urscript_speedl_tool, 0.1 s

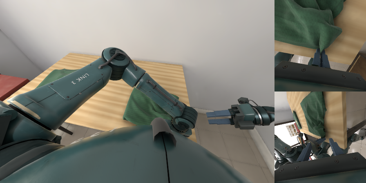R 330 392 172, -81 57 17, 55 82 -12, 59. L 170 505 136, 1 100 0, 98 -1 -20, 4. Base. Head 12 50. Camera 530, 0 77 64, 100 0 0

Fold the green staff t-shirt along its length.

speedl(in_tool([0.000, 0.000, 0.000, 0.00, 0.00, 0.00]), a=5) # right
rq_move(119) # right
speedl(in_tool([0.005, -0.022, -0.064, 0.00, 0.00, 0.00]), a=5) # left
rq_move(242) # left
set_base([0.000, 0.000, 0.00])
set_head([0.00, 0.00])
